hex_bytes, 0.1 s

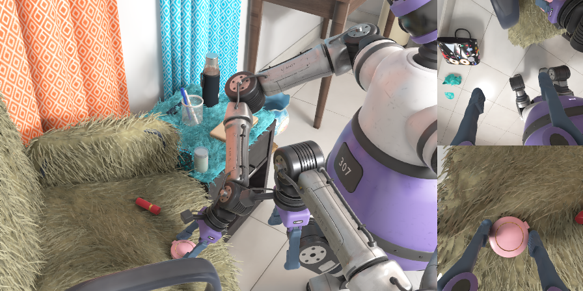R -52 949 768, -59 80 -9, -12 2 99, 68. L 160 725 612, 0 100 0, -19 0 98, 100. Camera 1054, 2 62 78, 100 -4 0

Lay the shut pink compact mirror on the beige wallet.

8118E275D7DD7EE82D6B28007FF800800800800000
